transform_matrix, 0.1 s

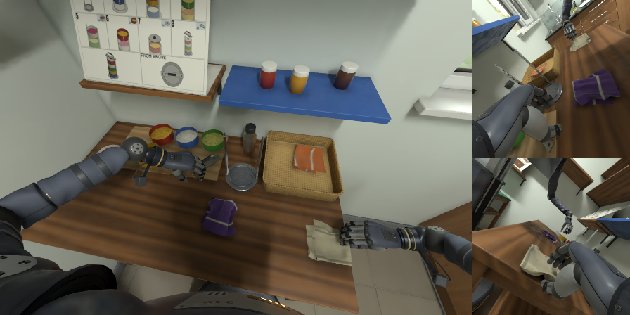R 329 -342 31, 0 55 -84, 1 84 55, 35, tips 15 22 124, 21 72 125, 4 73 125, -13 73 122, -27 75 109. L 458 218 113, 6 -17 -98, -29 94 -18, 40, tips 15 -20 125, 21 -75 125, 4 -75 125, -13 -75 122, -28 -77 109. Base. Head 8 52. Camera 124 11 697, 61 9 -79, 14 -99 0
right matrix: -1.000 0.013 0.004 0.329 0.013 0.837 0.547 -0.342 0.004 0.547 -0.837 0.031; gripper: 0.035; thumb: 0.015 0.022 0.124; index: 0.021 0.072 0.125; middle: 0.004 0.073 0.125; ring: -0.013 0.073 0.122; little: -0.027 0.075 0.109
left matrix: -0.955 -0.290 0.056 0.458 -0.296 0.940 -0.169 0.218 -0.003 -0.178 -0.984 0.113; gripper: 0.040; thumb: 0.015 -0.020 0.125; index: 0.021 -0.075 0.125; middle: 0.004 -0.075 0.125; ring: -0.013 -0.075 0.122; little: -0.028 -0.077 0.109
base: 0.000 0.000 0.000
head: 0.140 0.908

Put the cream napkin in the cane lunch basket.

right matrix: -1.000 0.011 0.007 0.330 0.013 0.839 0.544 -0.331 0.000 0.544 -0.839 0.029; gripper: 0.036; index: 0.020 0.072 0.125; middle: 0.004 0.072 0.125
left matrix: -0.955 -0.290 0.056 0.458 -0.296 0.940 -0.169 0.218 -0.004 -0.178 -0.984 0.113
head: 0.142 0.908
